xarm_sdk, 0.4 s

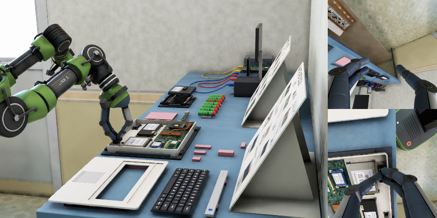R 470 24 48, 0 0 -100, -86 50 0, 0, tips 0 -9 145, 12 7 147, -12 7 147. L 415 419 137, 49 28 -83, -40 91 8, 59, tips 0 39 146, 12 -37 147, -12 -37 147. Base. Camera 222 -1399 503, 26 93 -26, 96 -28 -3
right.set_servo_cartesian([470.5, 23.8, 48.3, -179.9, -0.2, -120.3])
right.set_gripper_position(0)
right.move_thumb(0.0, -9.2, 145.3)
right.move_index(11.5, 6.8, 146.6)
right.move_middle(-11.5, 6.7, 146.7)
left.set_servo_cartesian([415.3, 419.3, 137.1, 174.5, 33.8, -159.5])
left.set_gripper_position(398)
left.move_thumb(0.0, 39.0, 145.5)
left.move_index(11.5, -37.1, 146.9)
left.move_middle(-11.5, -37.1, 146.9)
base.move(0.0, 0.0, 0.0)

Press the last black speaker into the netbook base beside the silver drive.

right.set_servo_cartesian([471.0, 24.0, 39.5, -179.5, -0.5, -120.3])
right.set_gripper_position(2)
right.move_thumb(0.0, -11.9, 144.8)
right.move_index(11.5, 11.1, 146.0)
right.move_middle(-11.5, 11.1, 146.1)
left.set_servo_cartesian([415.1, 419.1, 137.3, 174.6, 33.8, -159.5])
left.set_gripper_position(401)
left.move_thumb(0.0, 39.7, 145.4)
left.move_index(11.5, -37.5, 146.9)
left.move_middle(-11.5, -37.5, 146.9)
